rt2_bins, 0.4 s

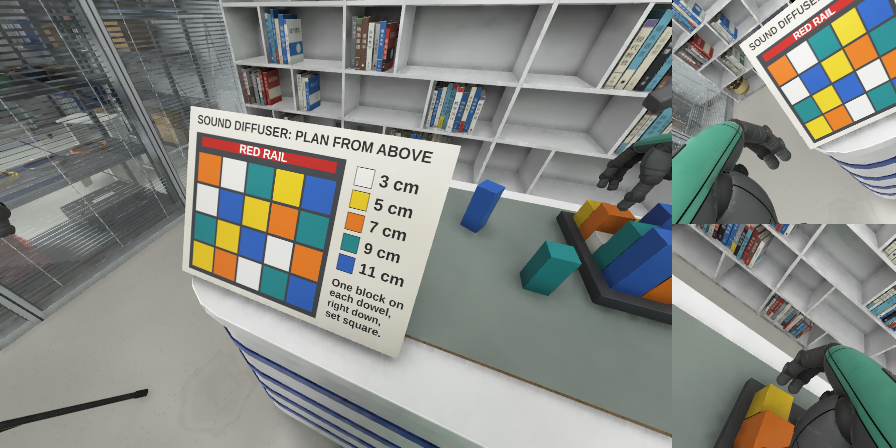R 622 -529 137, -1 3 -100, 91 -42 -2, 62, tips 15 8 124, 24 85 125, 6 85 126, -10 40 62, -21 39 56. L 363 313 253, 0 -1 -100, -98 20 0, 62, tips 15 -8 124, 24 -86 125, 6 -86 125, -10 -40 66, -21 -39 60. Base. Head 0 22. Camera 242 0 392, 75 0 -66, 0 -100 0

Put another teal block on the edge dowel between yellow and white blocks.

0 181 171 130 138 119 85 88 128 128 128 128 128 128 128 128 128 128 128 129 128 128 129 128 128 128 128 128 128 90 128 128 128 128 128 128 128 128 128 128 128 128 128 128 128 128 128 128 128 128
